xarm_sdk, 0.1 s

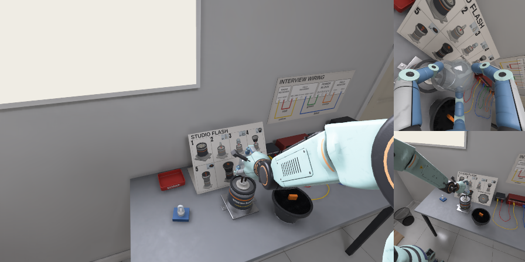R 572 -40 267, 82 -5 -58, 24 -88 41, 61, tips 0 -43 147, 31 17 146, -33 19 146. Base. Camera 62 203 748, 84 -7 -54, -8 -100 0
arm.set_servo_cartesian([572.2, -40.3, 267.0, 144.3, -44.9, 42.0])
arm.set_gripper_position(365)
arm.move_thumb(0.0, -42.5, 146.6)
arm.move_index(30.6, 16.8, 146.2)
arm.move_middle(-33.0, 18.9, 146.4)
base.move(0.0, 0.0, 0.0)

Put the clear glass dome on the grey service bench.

arm.set_servo_cartesian([562.9, -25.2, 267.5, 144.3, -44.9, 43.5])
arm.set_gripper_position(275)
arm.move_thumb(0.0, -28.7, 143.8)
arm.move_index(11.2, 8.2, 139.3)
arm.move_middle(-12.4, 7.4, 140.1)
base.move(0.0, -0.2, 0.0)
